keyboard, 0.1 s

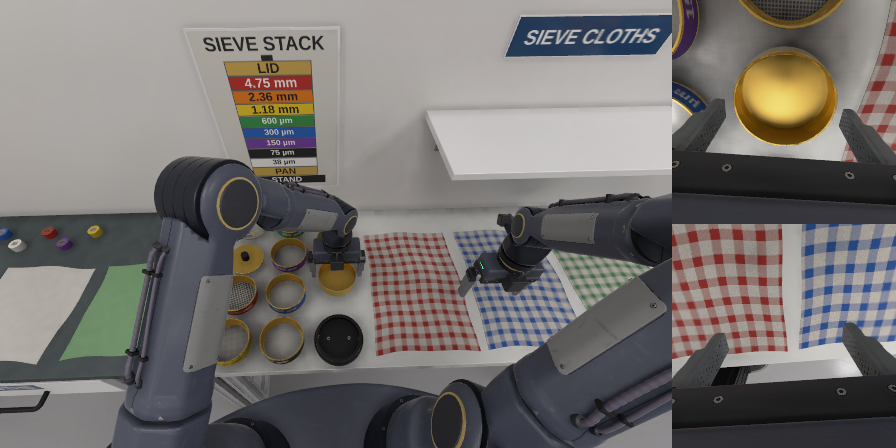R 346 618 321, 0 100 0, 100 0 3, 110. L 1 693 414, 0 100 0, 100 0 2, 110. Base. Head -6 50. Camera 751, 0 77 64, 100 0 0

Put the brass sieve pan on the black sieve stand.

L> f6 w2
